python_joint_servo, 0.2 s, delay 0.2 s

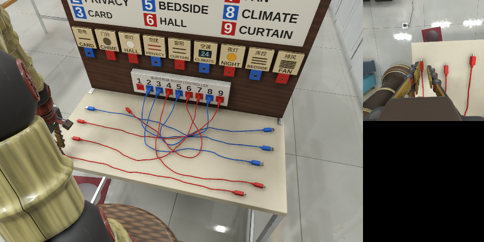R joints -41 27 41 89 15 19 -60, 436 379 52, 0 12 -99, 100 -7 0, 20. Torso joints 313. Camera -42 -174 820, 66 12 -74, 17 -99 -1
arm.servo_j([-0.708, 0.464, 0.711, 1.553, 0.266, 0.338, -1.041])
arm.gripper.move(0.020)
torso.move(0.313)

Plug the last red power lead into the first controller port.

arm.servo_j([-0.708, 0.470, 0.722, 1.551, 0.278, 0.323, -1.052])
